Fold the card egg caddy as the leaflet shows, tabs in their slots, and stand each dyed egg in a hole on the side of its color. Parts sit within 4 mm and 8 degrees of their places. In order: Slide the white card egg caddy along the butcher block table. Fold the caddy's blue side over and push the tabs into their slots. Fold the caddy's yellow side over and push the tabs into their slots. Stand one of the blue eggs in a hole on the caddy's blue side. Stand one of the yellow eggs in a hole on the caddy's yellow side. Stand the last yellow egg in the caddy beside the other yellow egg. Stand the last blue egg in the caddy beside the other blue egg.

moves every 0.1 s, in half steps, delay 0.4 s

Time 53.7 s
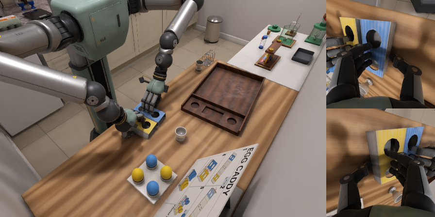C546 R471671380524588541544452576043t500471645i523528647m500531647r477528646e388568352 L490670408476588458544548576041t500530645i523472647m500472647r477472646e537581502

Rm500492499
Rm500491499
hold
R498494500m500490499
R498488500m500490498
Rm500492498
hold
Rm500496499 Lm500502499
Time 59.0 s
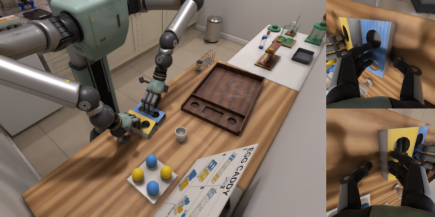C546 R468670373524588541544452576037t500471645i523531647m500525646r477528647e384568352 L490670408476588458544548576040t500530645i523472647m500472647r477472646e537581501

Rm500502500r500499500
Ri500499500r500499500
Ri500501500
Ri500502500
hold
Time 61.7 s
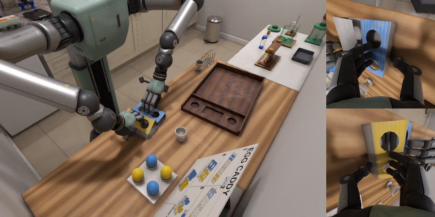C546 R473667377530580552540440569040t500471645i523528646m500528647r477520648e383571351 L490670408476588458544548576040t500530645i523472647m500472647r477472646e537581502

R501500504504500501500
R501502504510500503500 Li500501500
R501504504517500506500
R499508504521500507500e532500498
R499508504515500506500
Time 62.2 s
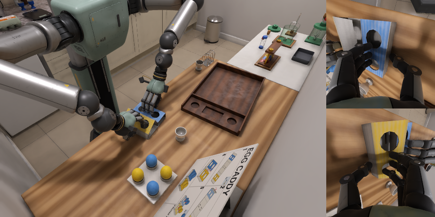C546 R473667377530580552540440569040t500471645i523528646m500528647r477510647e383571351 L490670408476588458544548576040t500530645i523472647m500472647r477472646e537581502

R498508502505500505500
R498506502493500505500
R501506504480500505500r500497499
R501504506472498504500r500494498
R501504506472498504500r500492498
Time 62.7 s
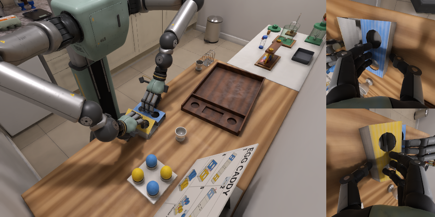C546 R473668377526573563544433560041t500471645i523528646m500529647r477511647e388571351 L490670408476588458544548576040t500530645i523472647m500472647r477472646e537581502

R501504504482500502500r500490497
R498504500490500501500r500489497
Rr500488496 Lm500502499
Li500502500
hold
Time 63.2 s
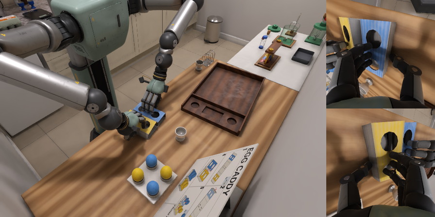C546 R474669378524584549545446571041t500471645i523528646m500529647r477511647e391566352 L490670408476588458544548576041t500530645i523472647m500472647r477472646e537581502

hold
Lm500502500
hold
hold
R498504502496502501500
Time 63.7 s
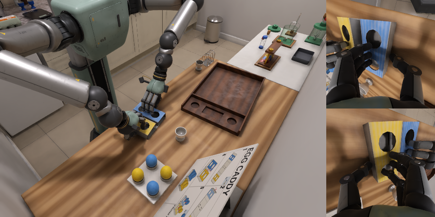C546 R474669378524585547544448573041t500471645i523528646m500529647r477506646e391565352 L490670408476588458544548576041t500530645i523472646m500472646r477472646e537581501

R498506502494502501500
R498506502494500501500 Lm500503500
R498506502494500503500
R498506502
hold
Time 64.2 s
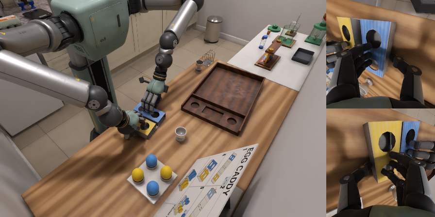C546 R474670378524586545545449573040t500471645i523528646m500528647r477506646e391565352 L490670408476588458544548576041t500530645i523472646m500472646r477472646e537581501

hold
hold
Li500503500
R498502502
hold
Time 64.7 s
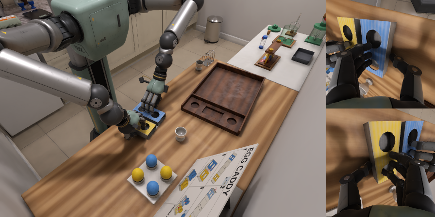C546 R474671378523587543545451575039t500471645i523528646m500528647r477505646e392565352 L490670408476588458544548576040t500530645i523472646m500472646r477472646e537581501

hold
R498504500
R498506500
R498508500
R498510500r500510502
R498510500r500512502
Ri500499500r500512502
Ri500498500m500498500r500503501 Lm500503501
Rr500497500
